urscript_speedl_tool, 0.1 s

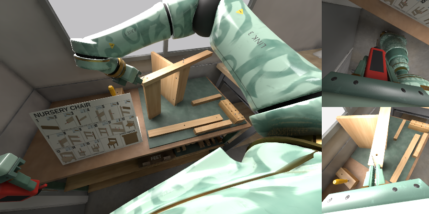R -96 282 382, 34 77 54, 84 0 -54, 6. L -406 391 11, 13 96 -26, 90 0 45, 42. Base. Head -27 50. Camera 627, 0 77 64, 100 0 0

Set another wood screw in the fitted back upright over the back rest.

speedl(in_tool([0.068, 0.000, -0.077, 0.02, -0.02, 0.02]), a=5) # right
rq_move(246) # right
speedl(in_tool([0.000, 0.000, 0.000, 0.00, 0.00, 0.00]), a=5) # left
rq_move(181) # left
set_base([0.000, 0.000, 0.00])
set_head([0.00, 0.00])
